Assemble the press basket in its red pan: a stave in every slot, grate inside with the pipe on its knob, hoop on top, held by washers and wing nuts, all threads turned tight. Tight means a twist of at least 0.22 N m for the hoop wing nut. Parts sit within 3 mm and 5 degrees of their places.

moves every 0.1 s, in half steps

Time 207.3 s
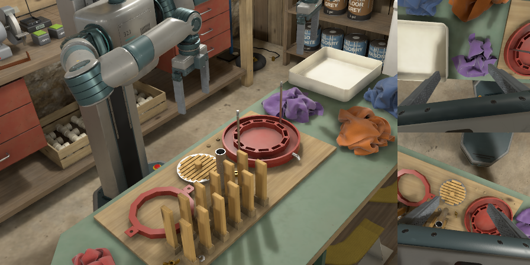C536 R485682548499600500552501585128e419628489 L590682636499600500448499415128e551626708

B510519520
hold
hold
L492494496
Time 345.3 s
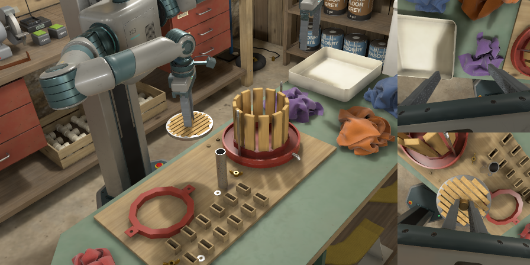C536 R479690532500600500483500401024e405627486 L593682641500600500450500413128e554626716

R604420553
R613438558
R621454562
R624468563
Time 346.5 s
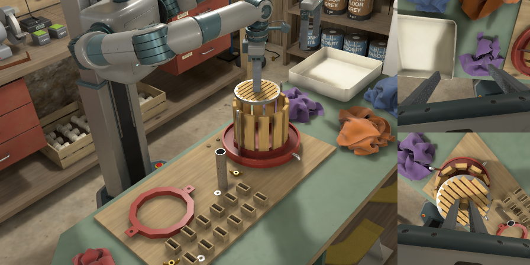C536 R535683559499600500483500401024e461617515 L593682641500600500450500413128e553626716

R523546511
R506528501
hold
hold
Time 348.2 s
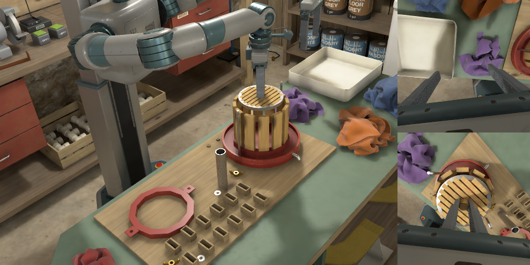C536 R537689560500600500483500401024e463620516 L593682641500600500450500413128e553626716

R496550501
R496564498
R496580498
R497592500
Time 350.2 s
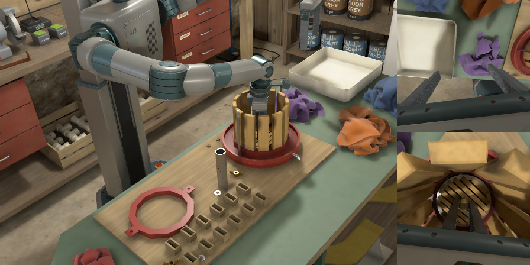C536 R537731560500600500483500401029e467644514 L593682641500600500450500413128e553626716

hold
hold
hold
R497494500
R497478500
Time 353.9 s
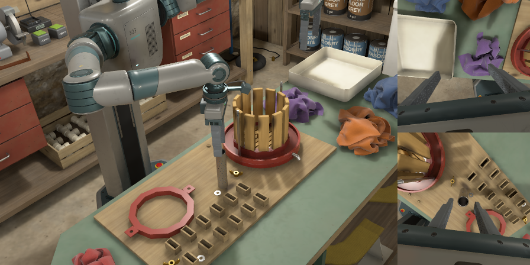C536 R500702508500600500483500401056e417632488 L593682641500600500450500413128e554626716

R502516503
R502534503
R502554503
R500562503e509524498
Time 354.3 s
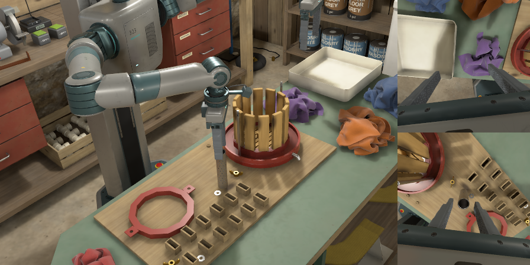C536 R501706508500600500483500401056e418635487 L593682641500600500450500413128e553626716

R500558503
R498550501
R498534501
R498520501
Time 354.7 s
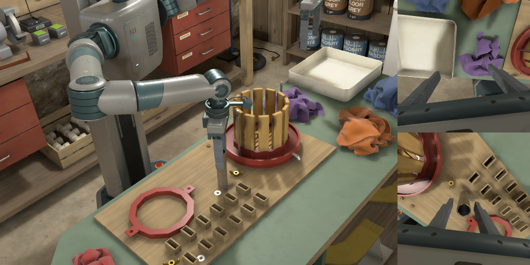C536 R501715508500600500483500401056e419638487 L593682641500600500450500413128e554626716

hold
hold
hold
hold
R498498501500500500460
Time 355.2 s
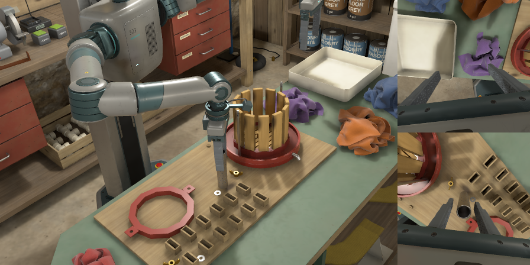C536 R501716508500600500483500401056e419638487 L593682641500600500450500413128e554626716

R498498501500500500460
R498498501500500500460
R498498501500500500469
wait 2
R498486501
R498466501
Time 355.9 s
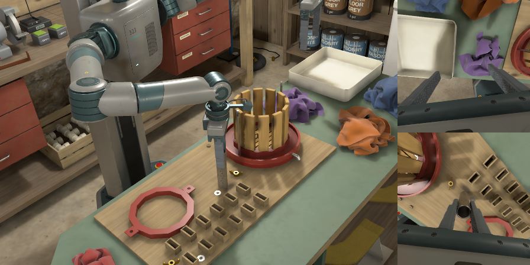C536 R501716508500600500483500401031e419638487 L593682641500600500450500413128e554626716

R498434501
R498402501
R498376501
R498360501e502436513
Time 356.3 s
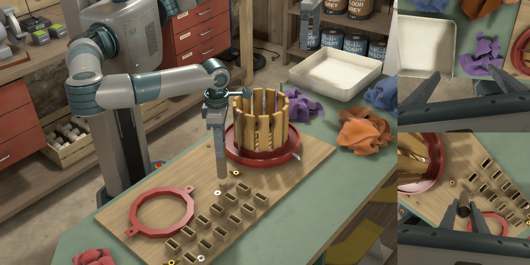C536 R501704508500600500483500401031e418633488 L593682641500600500450500413128e554626716

R500354503
R500352503
R504354509
R516362518
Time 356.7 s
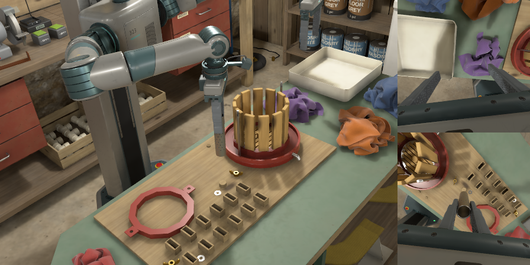C536 R501683509500600500483500401031e418622490 L593682641500600500450500413128e553626716

R536382535
R559408556
R578440574e594454553
R592468591
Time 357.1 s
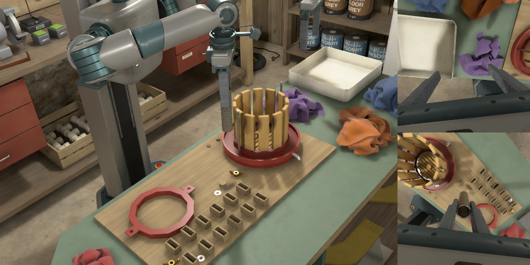C536 R509664516500600500483500401031e428614496 L593682641500600500450500413128e553626716

R595486601
R591496612
R584500620
R572502628
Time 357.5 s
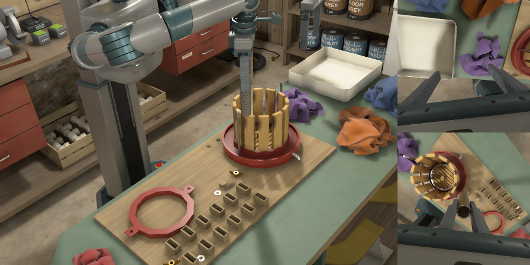C536 R525663533499600500483500401031e445610506 L593682641500600500450500413128e554626716

R562510628
R553524625
R543548608e569514553
R530578585e556530536
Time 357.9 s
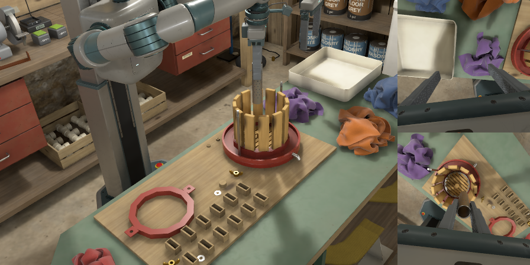C536 R534666553500600500483500401031e458610516 L593682641500600500450500413128e553626716

R519604556e542546516
R508620531
R502614513
R498594504
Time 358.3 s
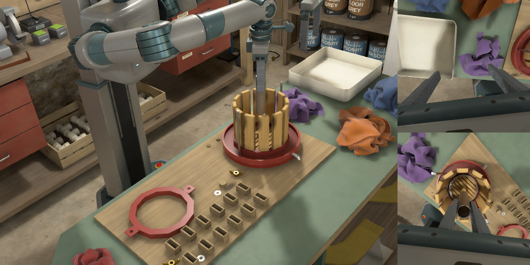C536 R537684560500600500483500401031e463617518 L593682641500600500450500413128e553626716

R496564501
R496534501
hold
hold
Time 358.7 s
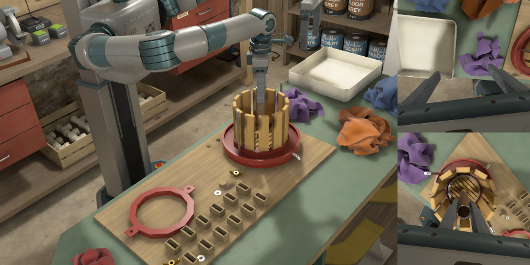C536 R537693560500600500483500401031e464622516 L593682641500600500450500413128e553626716

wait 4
R496496498
R495496496
hold
R496498498
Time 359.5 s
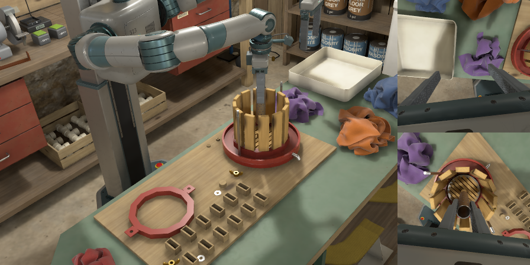C536 R537693560500600500483500401031e464622516 L593682641500600500450500413128e553626716

hold
hold
R498516501
R498534501
R497548500
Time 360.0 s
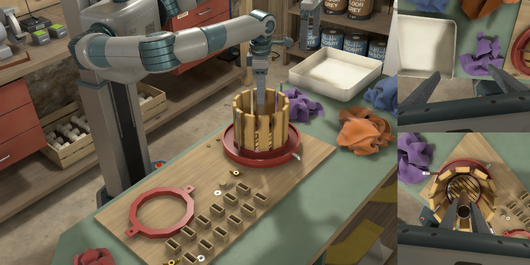C536 R537695560500600500483500401031e464623516 L593682641500600500450500413128e553626716

R497550500
R497540500
R497532500
R497530500
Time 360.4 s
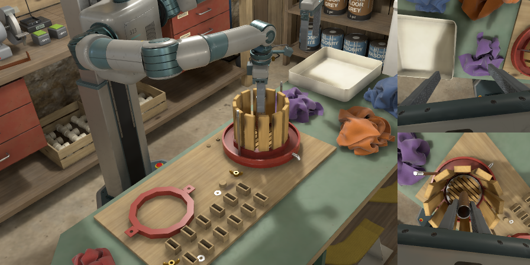C536 R537702560500600500483500401031e465627515 L593682641500600500450500413128e553626716

R496530498
R497528500
R497524500
R497514500
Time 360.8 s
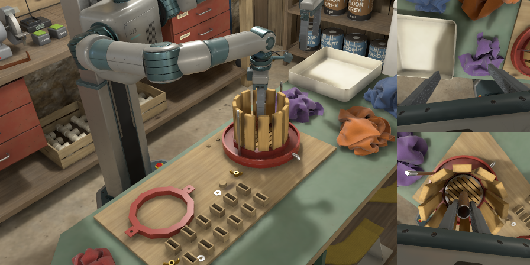C536 R537707560500600500483500401031e465630515 L593682641500600500450500413128e553626716

hold
hold
hold
R497498500500500500515
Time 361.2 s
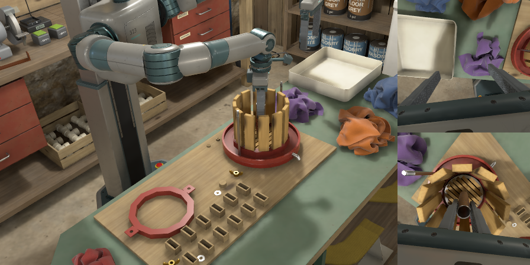C536 R537708560500600500483500401031e465631515 L593682641500600500450500413128e553626716

hold
hold
hold
R497496500
R497478500
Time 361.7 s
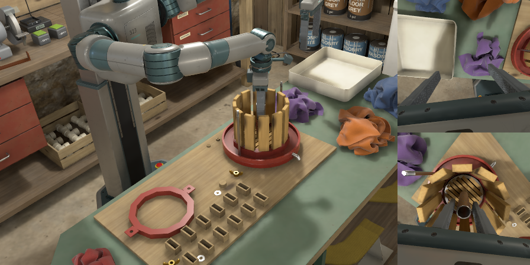C536 R537708560500600500483500401046e465631515 L593682641500600500450500413128e553626716

R497454500
R496422498
R491400494e486446505
R475396483
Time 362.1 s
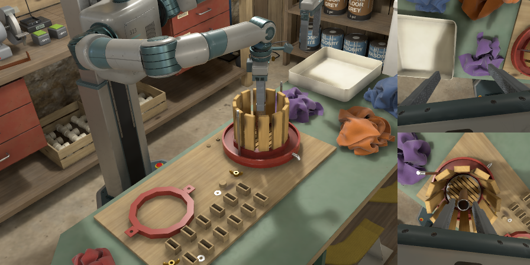C536 R537697559500600500483500401046e464626515 L593682641500600500450500413128e553626716

R456404468
R431424447500504500500
R409444428500508500500
R394468414500512500500
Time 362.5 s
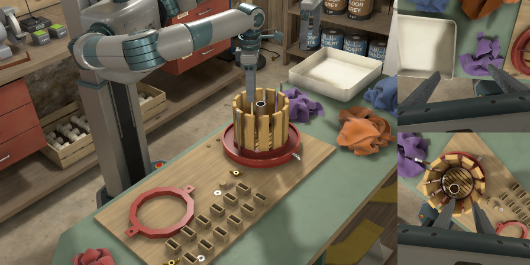C536 R527685551500600500481500402046e454618510 L593682641500600500450500413128e553626716

R387490407500514500500
R385510409501516502500
R385524409501518502500e383520432
R388534409500518503500
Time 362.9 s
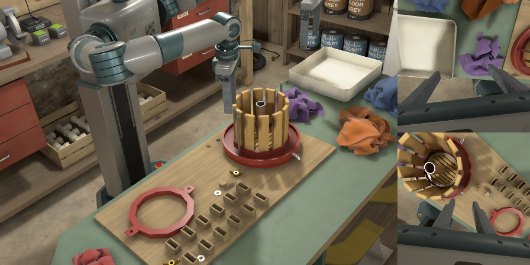C536 R509686536501600500472500404046e435619497 L593682641500600500450500413128e553626716

R389542411498518501500
R390546412498516501500
R391552414500516500500
R391552414501516502500
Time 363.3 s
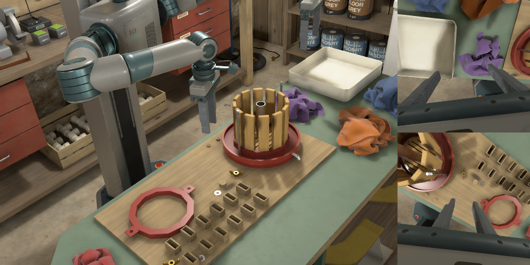C536 R491694522501600500463500407046e415625489 L593682641500600500450500413128e554626716

R393554415501516502500e379544470
R394558417500516503500e381546476
R398564419498516501500e386544485
R405578426498514501500
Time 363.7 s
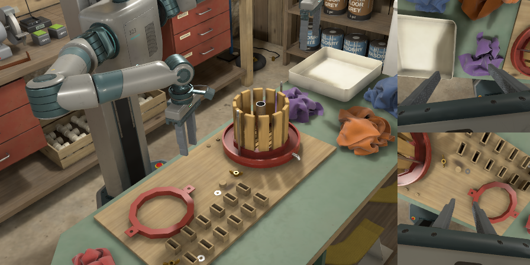C536 R475703509500600500455500411046e395632484 L593682641500600500450500413128e554626716

R418594436500512500500
R440610452500508500500
R459618468
R478606484
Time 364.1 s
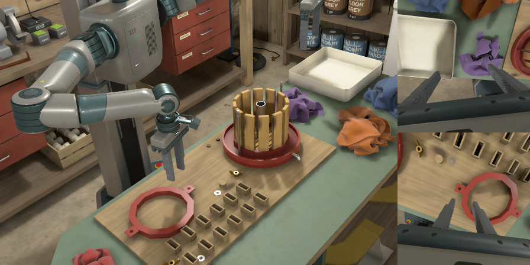C536 R466719501500600500451501413046e383641484 L593681641500600500450500413128e554626716

R488586494
R496552501
hold
hold
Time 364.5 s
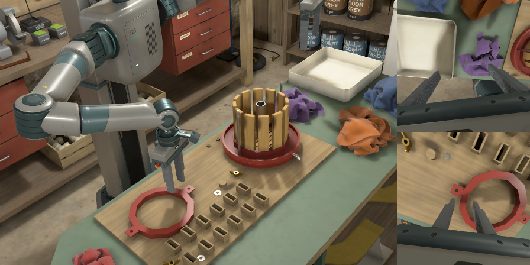C536 R464730500500600500451500413046e382646483 L593682641500600500450500413128e554626716

hold
R498498501
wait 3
R500498503e510492500
R501498504
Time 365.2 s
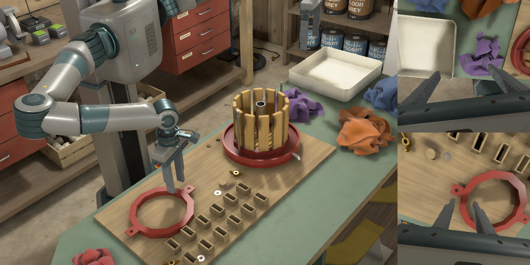C536 R464730500500600500451500413046e382645483 L593682641500600500450500413128e554626716

hold
hold
hold
hold
R498514501
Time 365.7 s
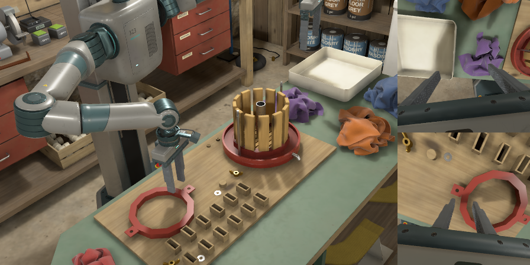C536 R465730500500600500451500413046e383645483 L593682641500600500450500413128e554626716

R497528500500502500500
R497542500
R497542500
R498534501
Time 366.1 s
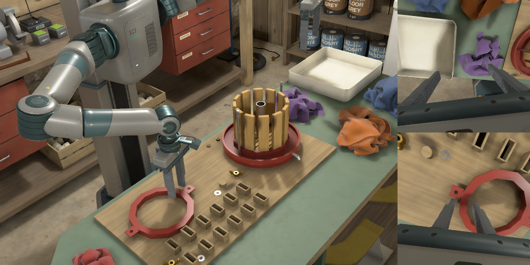C536 R465737500500600500451500413046e384647483 L593682641500600500450500413128e554626716

R498524501
hold
hold
hold
hold
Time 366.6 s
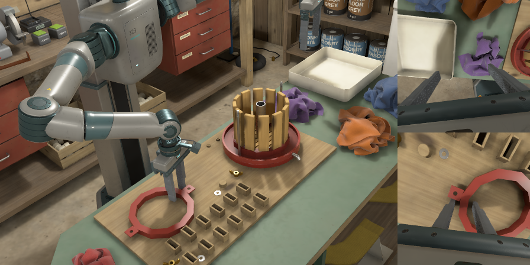C536 R465739500500600500450500413046e384648483 L593682641500600500450500413128e554626716

R498498501500500500460
R498498501500500500460
R498498501500500500460
R498498501500500500481
R498496501
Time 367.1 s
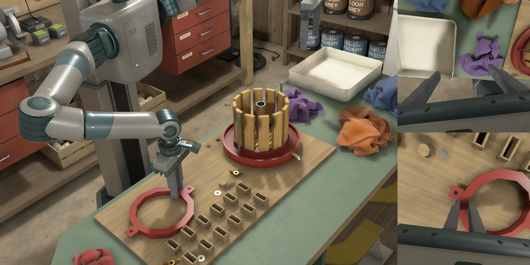C536 R464739500500600500450500413020e384648483 L593682641500600500450500413128e554626716

R498478501
R498454501
R498420501
R498392504
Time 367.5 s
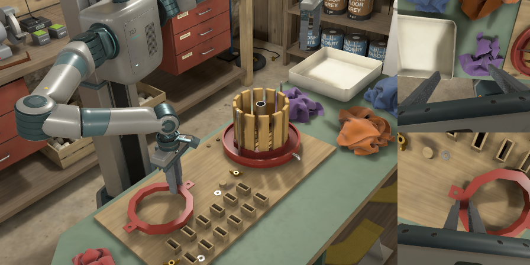C536 R464732500501600501450501413020e383646483 L593682640500600500450500413128e554626716

R501370504e495452504
R502360506
R512358513
R525362527
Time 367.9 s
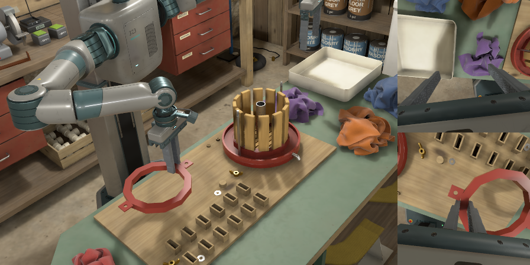C536 R465710501501600501450501413020e381639484 L593682641500600500450500413128e554626716

R546378545
R565396564
R582422581e613440511
R591440589e625442517
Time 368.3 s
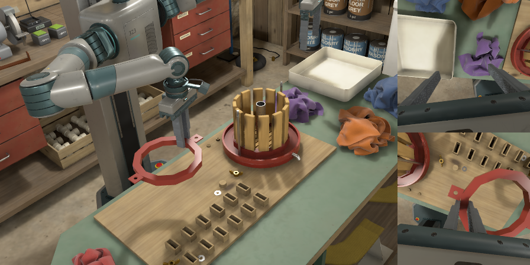C536 R476695511500600501450501413020e392631485 L593682641500600500450500413128e554626716

R596452596e629446524
R597456597e631452530
R598458599e632456537
R599460596e632458544
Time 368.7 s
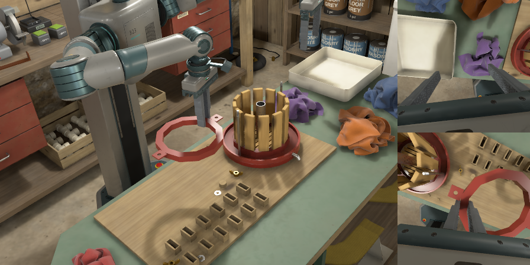C536 R492688526500600501450501413020e412622489 L593682641500600500450500413128e554626716

R599462596e630462551
R600462598e627464558
R600466598497500500500e626470563
R600470598e624472570
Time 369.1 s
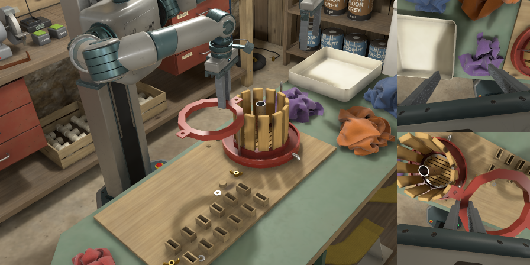C536 R508683541500600500450500413020e432616497 L593682641500600500450500413128e553626716

R600474598e622476577
R601478599e618482582
R601486599e616492586
R601494599e612498591
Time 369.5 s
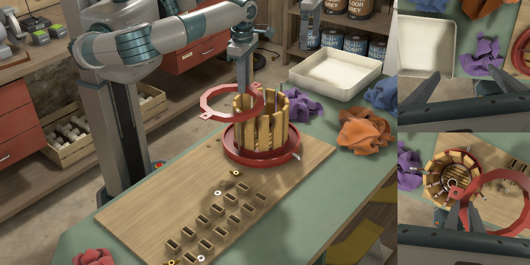C536 R525680557499600500450500413020e451613509 L593682641500600500450500413128e553626716

R600508598e607504595
R599518596
R591526589
R582532581
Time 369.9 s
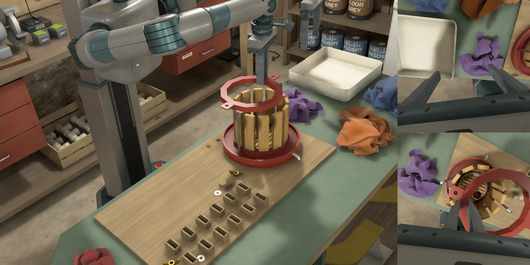C536 R541683573499600500450500413020e468614524 L593682641500600500450500413128e553626716

R561534559
R539534539
R517524517
hold
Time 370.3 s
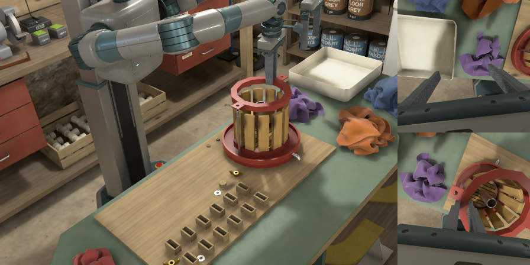C536 R548688580500600500450500413020e476618533 L593682641500600500450500413128e553626716

R499502498
hold
hold
hold
hold
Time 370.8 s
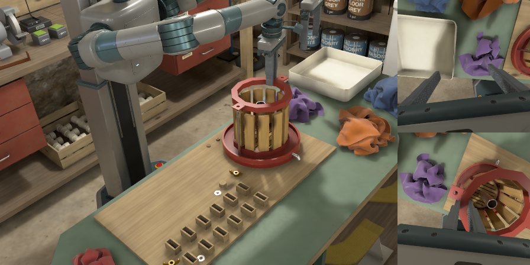C536 R548689579500600500450500413020e476618533 L593682641500600500450500413128e553626716

hold
R493496498
hold
R495496496
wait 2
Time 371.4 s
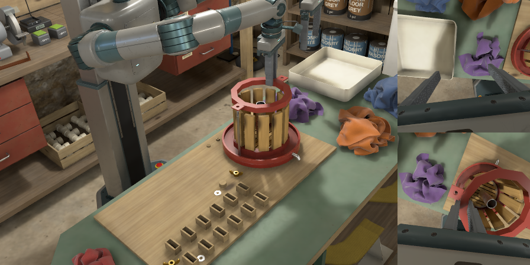C536 R548689579500600500450500413020e476618533 L593682641500600500450500413128e553626716

R494500499
R494506499498498501500
R494510499
R496514498
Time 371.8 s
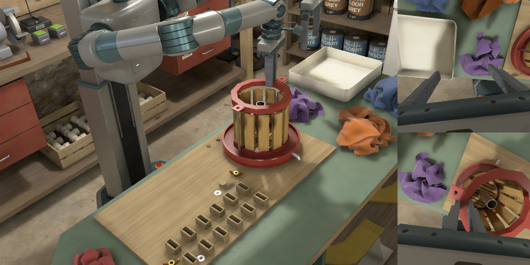C536 R548690579500600500451500413020e476619532 L593682641500600500450500413128e553626716

R496516498
R497516500
R496514501
R496514501
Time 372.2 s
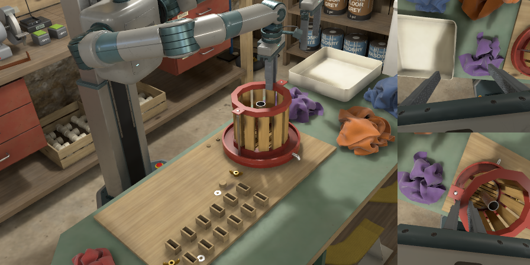C536 R548693579500600500451500413020e477620532 L593682641500600500450500413128e553626716

R496514498
R496516498
R497516500
R497514500
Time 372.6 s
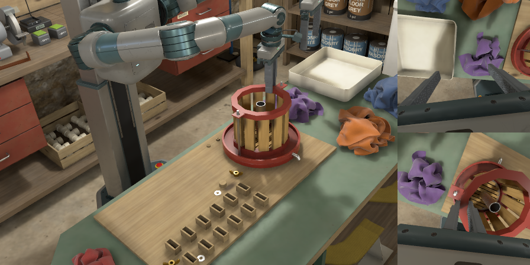C536 R548696579500600500451500413020e477622532 L593682641500600500450500413128e553626716

R497510500
hold
hold
R496496498
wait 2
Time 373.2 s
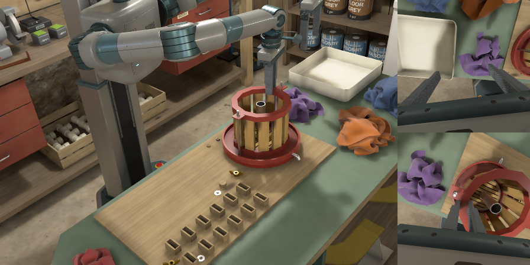C536 R548698579500600500451500413020e477623532 L593682641500600500450500413128e553626716

R496498498500500500516
hold
hold
hold
R497488500
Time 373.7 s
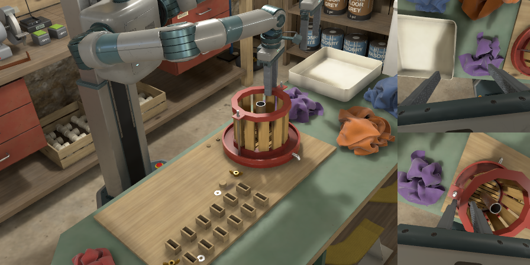C536 R548697579500600500451500413036e477623531 L593682641500600500450500413128e553626716

R497468500
R497444500
R496424498499502498500
R488422487500506500500
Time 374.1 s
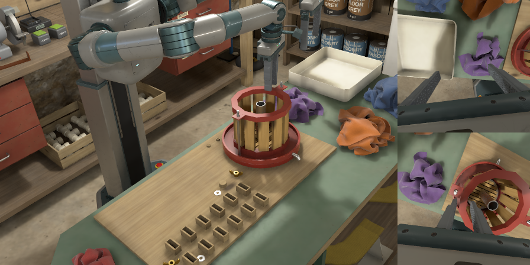C536 R548691579500600500451500413036e476620532 L593682641500600500450500413128e553626716

R475432466500512500500
R456454438500520500500
R439474411500526500500
R427490392500530500500
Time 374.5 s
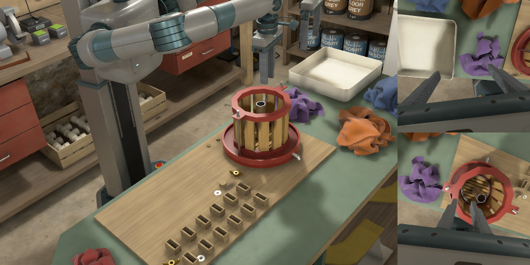C536 R543682571500600500443500418036e470614526 L593682641500600500450500413128e554626716

R422498384500532500500e416494413
R419504381500532500500e414498417
R419506381500532500500
R419510381501532502500
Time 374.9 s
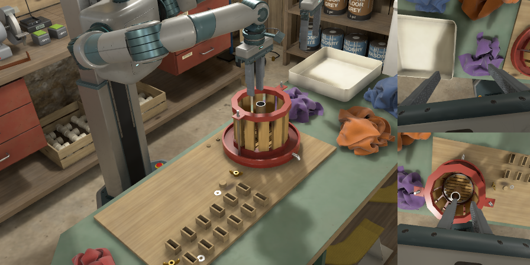C536 R531683553501600500430500429036e455613512 L593682641500600500450500413128e553626716

R421512380501532502500
R421516380501532502500
R421522380498532501500
R420528382498532501500
